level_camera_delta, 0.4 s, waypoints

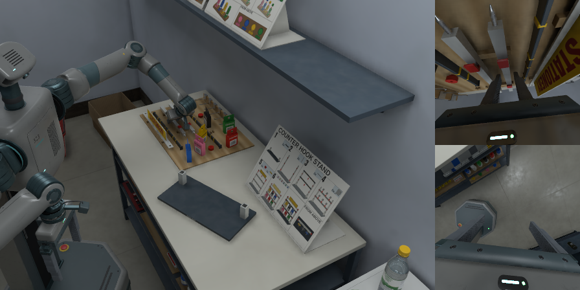R -431 985 790, 0 100 0, -12 0 -99, 128. L -230 1206 1828, -34 71 62, -88 0 -48, 36. Base. Camera 1999, 0 60 80, 100 0 0

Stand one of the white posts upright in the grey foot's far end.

R500500500 L500499500500500500464 B500500500
